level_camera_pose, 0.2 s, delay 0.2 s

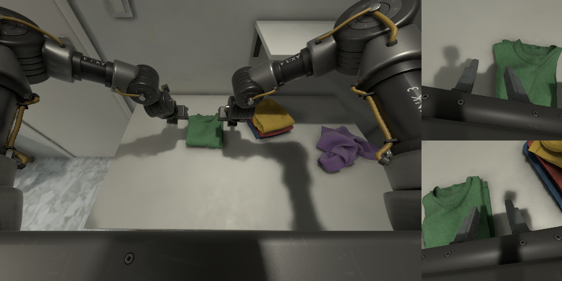R 77 499 473, -8 83 55, 100 9 0, 44. L -134 499 485, 15 83 53, 99 -10 -12, 44. Base. Head 0 54. Camera 574, 0 81 58, 100 0 0
R519625368492583555600509500044 L467625371515583553599490488044 B500500500 E500500

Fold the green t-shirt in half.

R517626368492583555600509501044 L469626370514583553599490489044
